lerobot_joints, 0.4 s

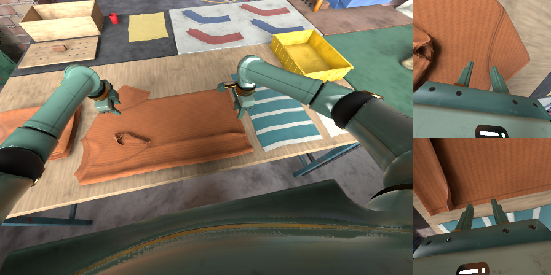R joints 59 36 -67 83 94 -104 -16, 509 -231 862, 0 1 -100, 100 1 0, 40. L joints 56 24 -45 59 68 -90 -43, 633 272 867, 29 0 -96, 96 0 29, 40. Torso joints 371. Base. Camera 120 -13 1391, 48 -10 -87, -20 -98 0
{"right_j1.pos": 59.0, "right_j2.pos": 36.2, "right_j3.pos": -66.6, "right_j4.pos": 83.1, "right_j5.pos": 94.2, "right_j6.pos": -104.0, "right_j7.pos": -16.4, "right_grip.pos": 37, "left_j1.pos": 56.3, "left_j2.pos": 24.5, "left_j3.pos": -45.4, "left_j4.pos": 59.4, "left_j5.pos": 67.9, "left_j6.pos": -89.6, "left_j7.pos": -42.7, "left_grip.pos": 36, "t1.pos": 371.5, "forward.pos": 0.0, "left.pos": 0.0, "turn_left.pos": 0.0}

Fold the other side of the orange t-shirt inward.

{"right_j1.pos": 59.0, "right_j2.pos": 36.2, "right_j3.pos": -66.6, "right_j4.pos": 83.1, "right_j5.pos": 94.3, "right_j6.pos": -104.0, "right_j7.pos": -16.3, "right_grip.pos": 37, "left_j1.pos": 56.3, "left_j2.pos": 24.5, "left_j3.pos": -45.4, "left_j4.pos": 59.5, "left_j5.pos": 67.9, "left_j6.pos": -89.6, "left_j7.pos": -42.6, "left_grip.pos": 36, "t1.pos": 371.5, "forward.pos": 29.7, "left.pos": 1.5, "turn_left.pos": -0.8}
